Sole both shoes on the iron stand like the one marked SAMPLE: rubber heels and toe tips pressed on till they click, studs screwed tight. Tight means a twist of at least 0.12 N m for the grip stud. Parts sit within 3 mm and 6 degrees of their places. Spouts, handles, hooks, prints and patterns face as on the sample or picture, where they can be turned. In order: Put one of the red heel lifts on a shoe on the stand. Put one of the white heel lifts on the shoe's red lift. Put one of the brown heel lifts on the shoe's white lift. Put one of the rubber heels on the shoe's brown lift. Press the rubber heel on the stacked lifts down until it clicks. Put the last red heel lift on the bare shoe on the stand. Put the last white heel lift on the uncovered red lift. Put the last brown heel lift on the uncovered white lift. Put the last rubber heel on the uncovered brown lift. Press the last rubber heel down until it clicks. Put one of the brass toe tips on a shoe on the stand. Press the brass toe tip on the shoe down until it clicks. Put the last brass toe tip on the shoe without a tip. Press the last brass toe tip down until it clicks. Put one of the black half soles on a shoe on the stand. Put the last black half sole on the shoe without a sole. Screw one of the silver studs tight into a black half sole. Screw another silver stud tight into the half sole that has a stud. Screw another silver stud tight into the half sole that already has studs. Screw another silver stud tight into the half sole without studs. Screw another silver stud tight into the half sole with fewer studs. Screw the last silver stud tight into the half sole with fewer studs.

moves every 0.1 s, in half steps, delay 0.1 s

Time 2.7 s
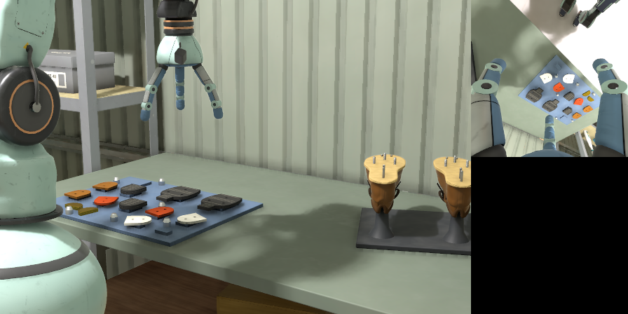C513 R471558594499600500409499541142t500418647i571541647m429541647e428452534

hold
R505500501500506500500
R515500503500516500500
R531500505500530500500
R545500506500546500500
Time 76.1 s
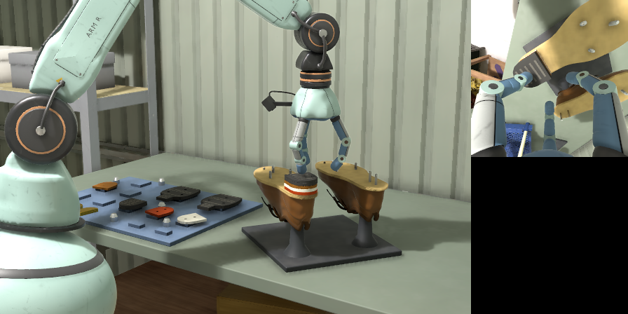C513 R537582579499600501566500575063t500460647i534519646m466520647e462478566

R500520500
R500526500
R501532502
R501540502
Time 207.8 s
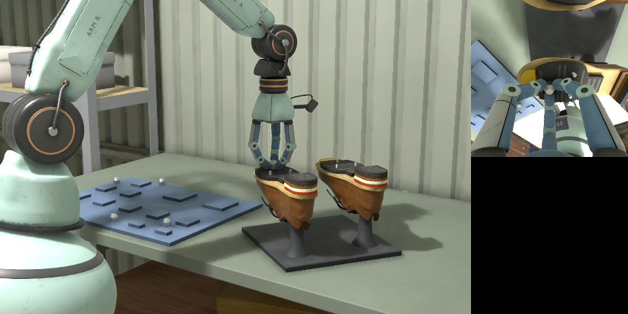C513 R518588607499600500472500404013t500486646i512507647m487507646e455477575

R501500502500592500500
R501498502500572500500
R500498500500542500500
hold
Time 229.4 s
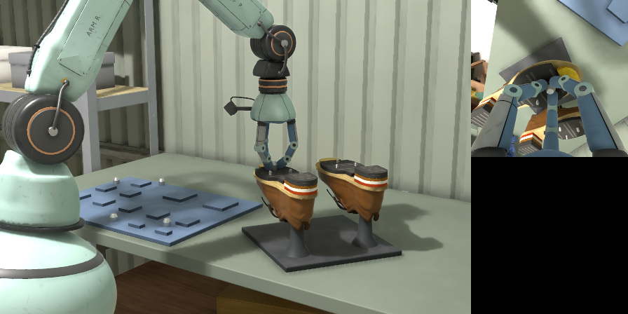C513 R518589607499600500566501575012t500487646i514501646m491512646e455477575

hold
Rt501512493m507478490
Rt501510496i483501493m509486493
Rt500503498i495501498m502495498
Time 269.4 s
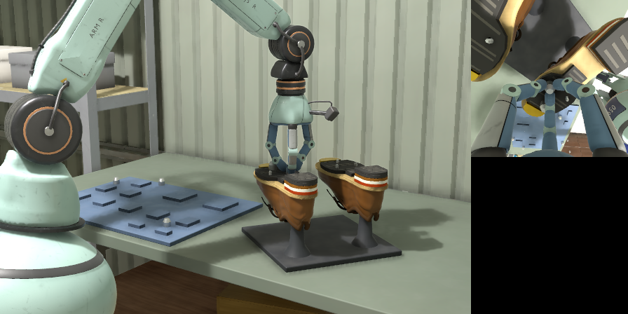C513 R527589600500600500414500449013t500486646i513508646m488508646e460478573

R500498500500470500500t500499500i501500500m499501500
R501498502500450500500t500497500i503501500m498502500
R500498500500424500500t500497500i503501500m498502500
R500498500500404500500
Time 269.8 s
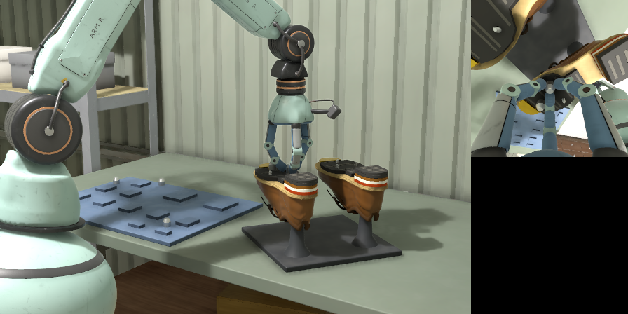C513 R527588600500600500428500430017t500484646i514509646m486509647e460478573

R500498500500392500500
R500498500500390500500t500498500m498500500
R500498500500390500500m498500500
R500500500500392500500i501501500
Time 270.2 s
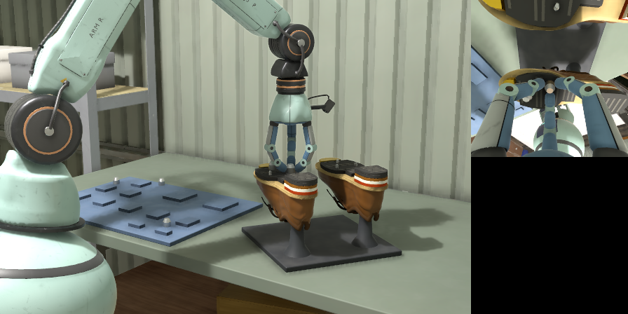C513 R527588600500600501498501400021t500482646i516509646m485510647e459478573

R500500500500392500500
R499500498500390500500
R499500498500390500500
R500500500498392501500t500499500
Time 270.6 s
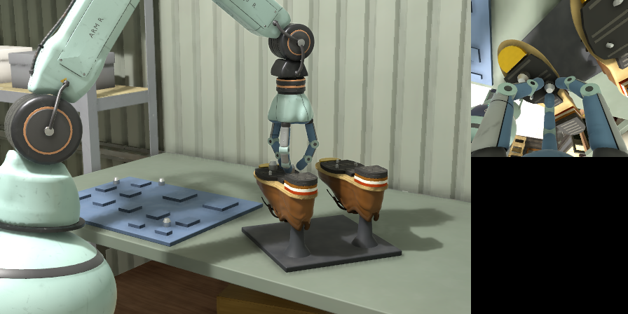C513 R527588600499600501573501431023t500481646i517510646m483510647e459478573

R500500500498392501500
R500500500500390500500
R500498500500392500500
R500498500500392500500
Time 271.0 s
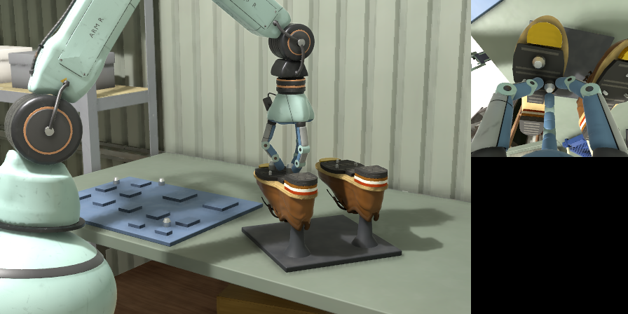C513 R527588599499600500600501508024t500480646i517510646m483510647e459478573

R500500500500392500500
R500500500500392500500
R500500500500390500500
R500500500500390500500
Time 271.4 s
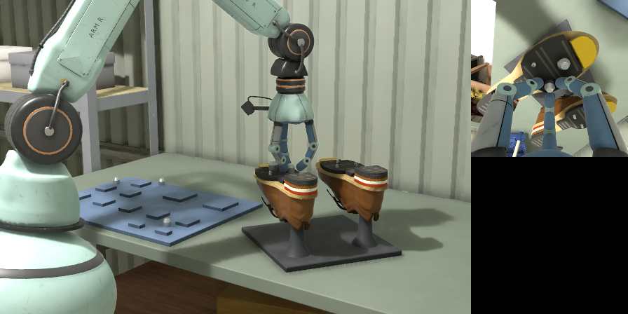C513 R527588599499600500562500578024t500480646i517510646m483510647e459478573

R502500499500392500500
R502502499498392501500
R500502500497392499500
R500500500500392500500
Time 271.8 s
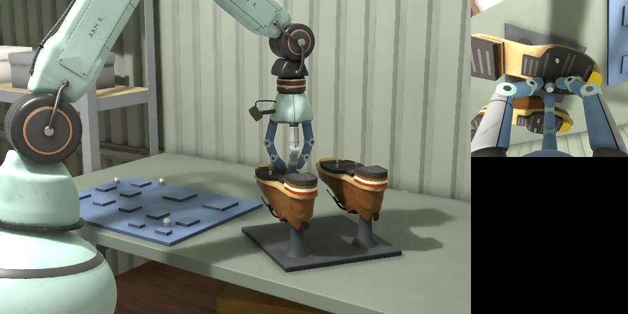C513 R527588599499600500483500599024t500480646i517510646m483510647e460478573

R500500500500390500500
R500502500500392500500
R501502502500392500500
R501502502500394500500
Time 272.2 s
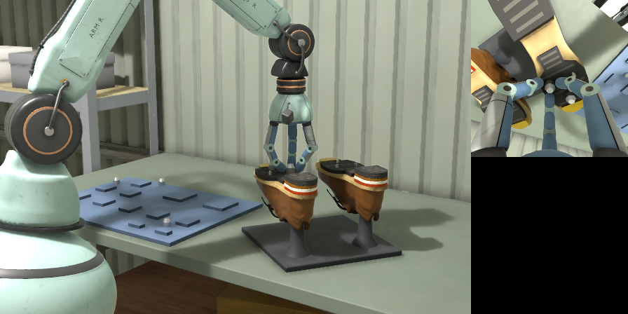C513 R527588599499600500416499554024t500480646i517510646m483510647e459478573

R500500500500408500500
R500500500500426500500
R500500500500458500500
R500502500500486500500
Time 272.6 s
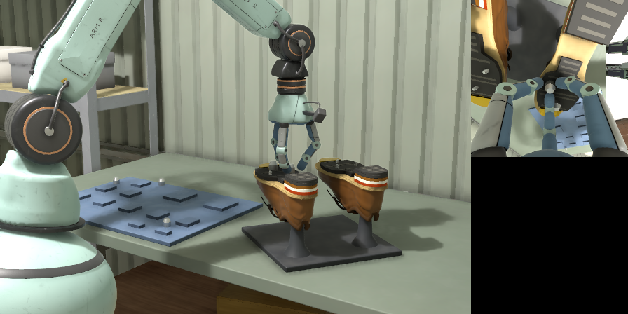C513 R527588600499600500401499488024t500480646i517510646m483510647e460478573

hold
hold
hold
hold
R500500500500504500500t500504500i496498500m504497500
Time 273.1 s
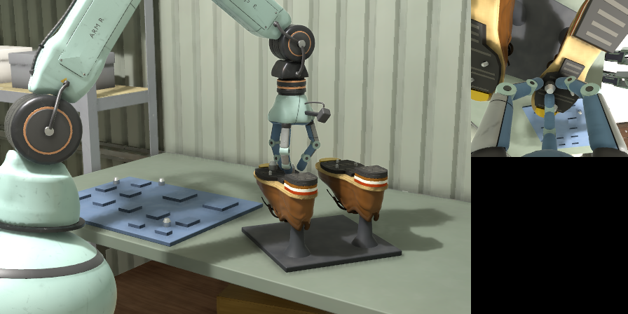C513 R527588599499600500402499481024t500480646i517510646m483510647e460479573

R500500500500510500500
R500500500500512500500t500504500i496498500m505497500
R500500500500514500500t500504500i496497500m505497500
R500500500500528500500t500504500i500499500m501500499
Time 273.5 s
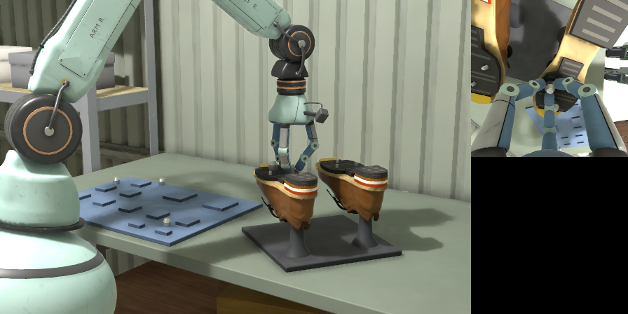C513 R527588600499600500401499489017t500484646i514508647m486508647e460479573

R500500500500548500500t500502500m500500499
R500500500500576500500t500504498i493497496m508495496
R500500500500596500500t500508495i486493492m515491492
R499500498500604500500t500512493i481491489m519488489
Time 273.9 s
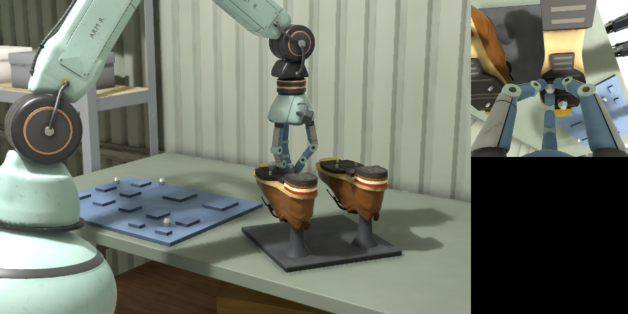C513 R527588599499600500406499534014t500486646i514507646m487508647e460478573

R499500498500608500500t500511494i482492490m517489490
R500500500500610500500m517490490
R500500500500606500500i483493491
R500500500500606500500
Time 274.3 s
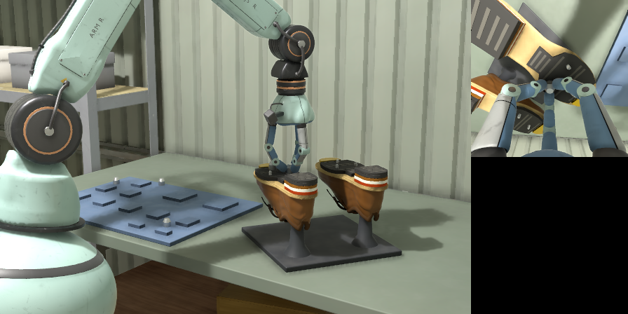C513 R527588599499600500460500592012t500486645i513506646m488507647e460478573

R500500500500610500500i483494491
R500500500500610500500
R498500501500604500500
R498500501502590499500
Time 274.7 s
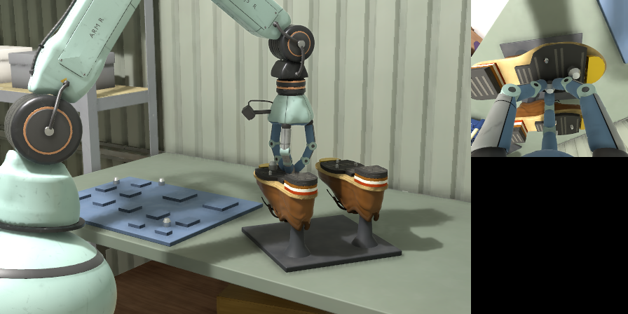C513 R527589599499600500540500592012t500486645i513506646m488507647e460478573

R500500500502572499500
R500500500500542500500
Ri481496491m516489490
R501500502500502500500
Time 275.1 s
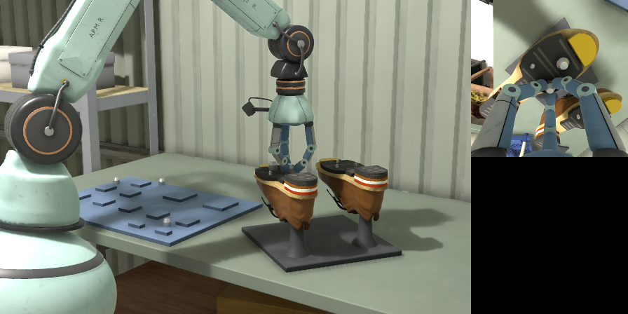C513 R527588599500600500575500566012t500486645i514505646m489508647e459478573

hold
Ri481497491m515488490
R500502500500504500500
R498502501500528500500
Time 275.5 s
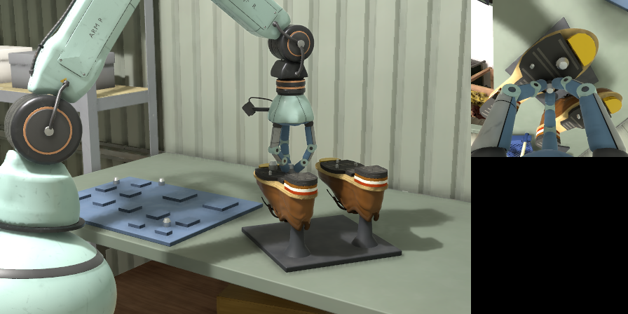C513 R527588599500600500575500566012t500486645i514505646m489508647e460478573

R498500501500556500500i480498491m515487490
R501500502500578500500
R501502502500594500500
R499502503500600500500
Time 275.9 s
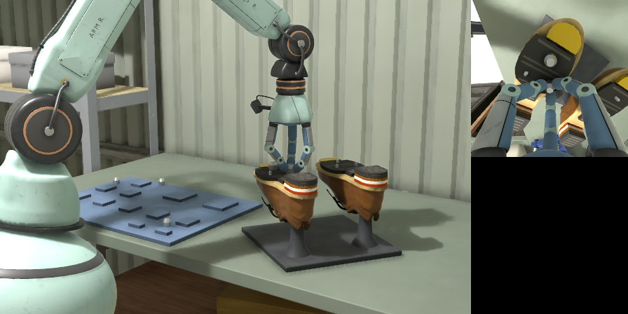C513 R527588599500600500597500525012t500486646i514505646m490509646e459478573

R499502503500604500500i480500491m513484490
R501502502500604500500
R501502502500600500500i479504492m511481490
R500502500502586499500t501510495m510478489
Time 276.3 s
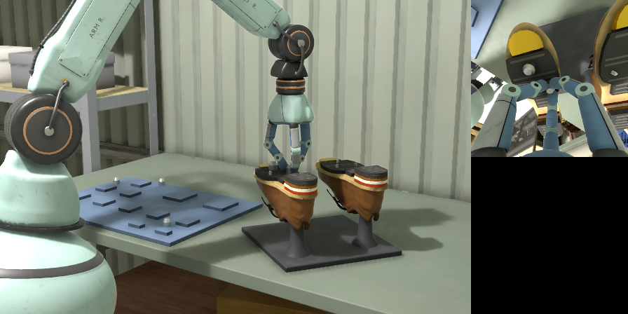C513 R527588600499600500587501451011t500487645i513501645m492512646e460478573

R500502500502570499500
R500504500500542500500t501508496i483507494m508477490
Rt501504498i490508497m504481493
Rt501503499i493508499m503483495
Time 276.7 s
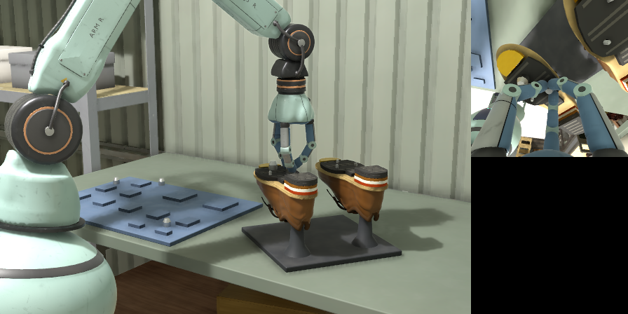C513 R527588600500600501559501419009t500488644i510500644m492513646e459478573

hold
Rt501502499i498502500m504492497
Rt500501499i499501500m501496499
R497506499t500499500i501500500m499501500
Rt500497500i503501500m496501500
Rt500496500m496501500
Rt500497500
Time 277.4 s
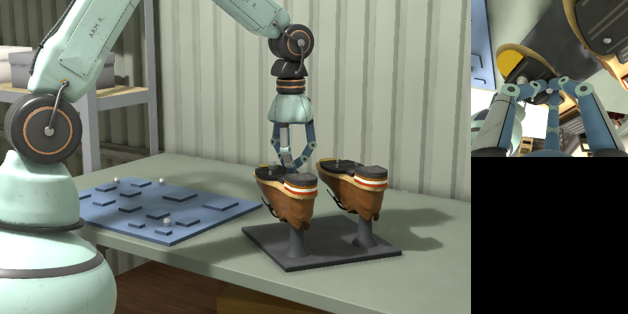C513 R527588600500600501559501419012t500486645i512501643m492515646e459478573

Ri503502501m498500500
Rt500501500
R499500498i503502502m499500500
R500484500
R498464501
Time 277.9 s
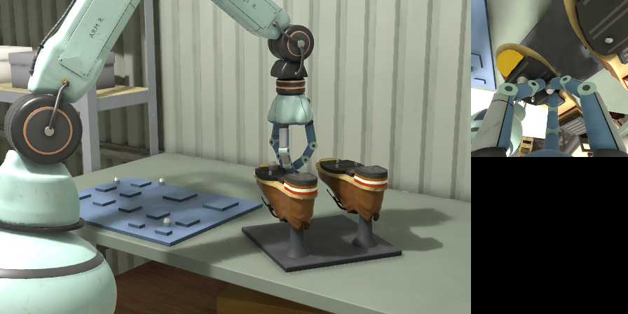C513 R527588600499600500559501419017t500484645i514502643m489515646e459478573

R492446507500496500500t500499500i501503501m497499500
R485440513500492500500t500497501i501504501m496497500
R476446523500488500500i501505501m496497500
R470458531500486500500t500497501i501504501m497497500
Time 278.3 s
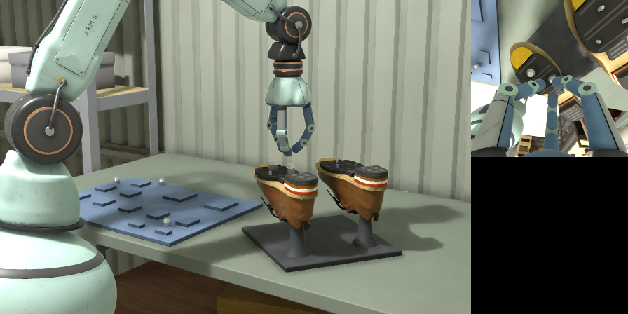C513 R525578601500600501561501421019t500483645i516505645m486514646e454475571

R464470537500484500500t500498501i501503501
R458482543500480500500i501502501
R446496554498474501500
R437508564499470503500m499499500
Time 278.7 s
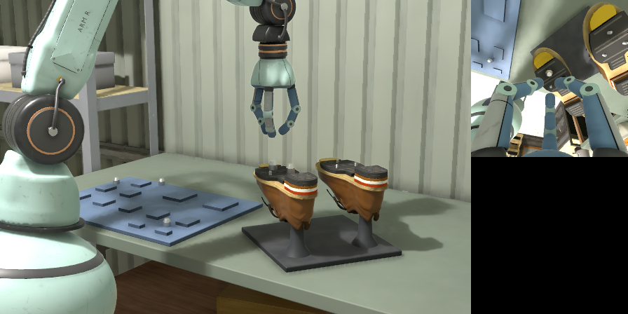C513 R517571609500600500571500430023t500480646i517509646m483511646e448472571

R430516570501466502500
R428522571502460499500
R425524573500456500500
R424524576501454502500
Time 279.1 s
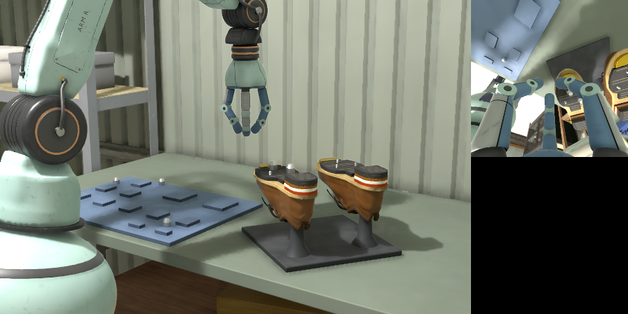C513 R502574624500600500587500451024t500480646i517510646m483510646e443472574

R424524576501452502500
R424524576501450502500
R424524576501448502500
R424524576501448502500
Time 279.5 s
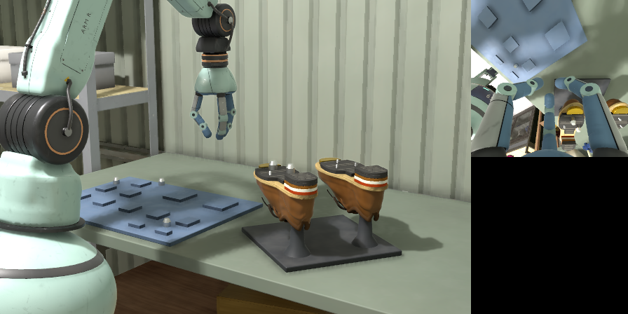C513 R486579641500600499599500485024t500480646i517510646m483510646e441473580

R424524576503448501500
R426524575503448501500
R426524575501448502500
R426524575501448502500
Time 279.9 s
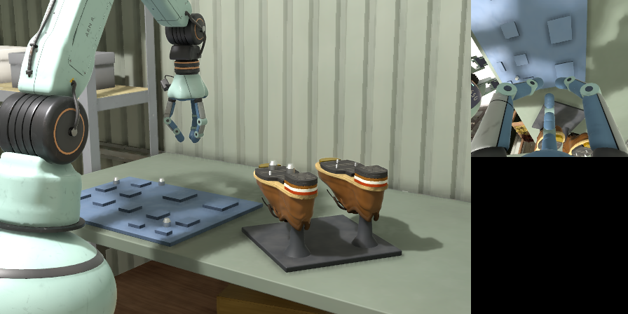C513 R469584657500600500597500526024t500480646i517510646m483510646e439477589

R425524573501450502500
R423524574502450499500
R425522573502452499500
R425524573501452502500
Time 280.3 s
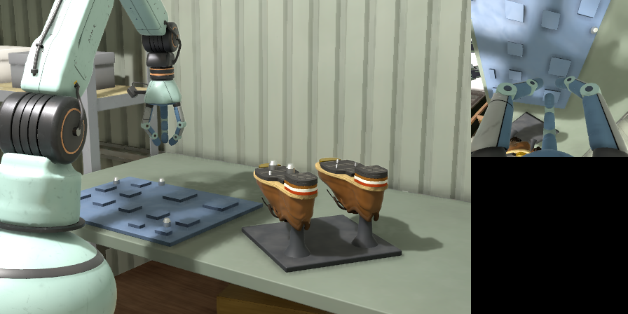C513 R452590674500600500580500561024t500480646i517510646m483510646e435484601

R426524575501454502500
R426524575501456502500
R423526574503458501500
R428528571502462499500
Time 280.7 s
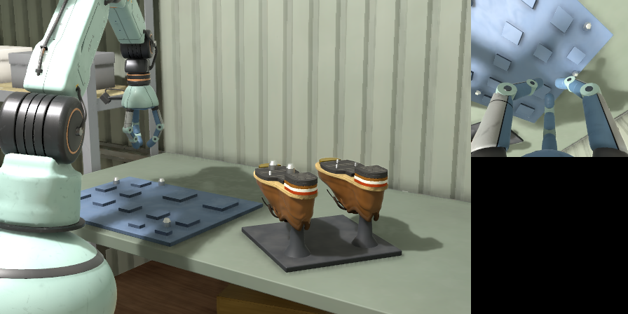C513 R435595691499600499553501585024t500480646i517510646m483510646e430493614

R432534567502466499500
R440540560501472502500
R452544549501478502500
R462550538503482501500
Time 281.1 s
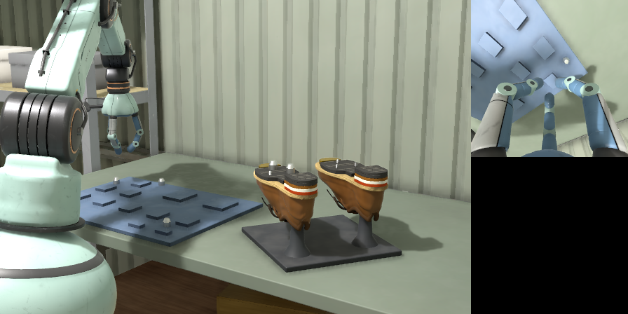C513 R421602705500600500529501596024t500480646i517510646m483510646e423507625

R476554526502488499500
R486552515500492500500
R492538507
R497522502
